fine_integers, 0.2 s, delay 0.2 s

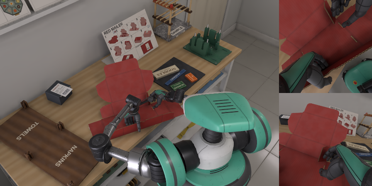R 577 -25 57, 16 41 -90, 99 -6 15, 35, tips 15 21 125, 21 71 125, 4 71 126, -13 73 121, -28 74 109. L 467 126 26, -53 0 -85, -85 1 53, 35, tips 15 -18 124, 21 -67 125, 4 -68 124, -12 -67 121, -28 -69 109. Base. Camera -445 531 1330, 64 -29 -71, -42 -91 0
57690,-2462,5679,-20699,-20110,-6110,3478,1520,2148,12462,2109,7125,12548,369,7126,12575,-1305,7250,12146,-2768,7441,10914,46725,12610,2604,18964,-19160,-5422,3502,1484,-1784,12424,2063,-6749,12487,389,-6823,12427,-1224,-6669,12121,-2774,-6906,10949,0,0,0

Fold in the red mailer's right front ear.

57863,-7918,5691,-19197,-20747,-4776,3507,1523,2120,12452,2159,7184,12550,370,7174,12588,-1308,7263,12149,-2747,7474,10918,46628,12619,2100,18873,-19081,-5602,3703,1509,-1949,12425,2082,-7088,12552,403,-7171,12527,-1226,-6662,12124,-2767,-6890,10947,-2,-3,-1
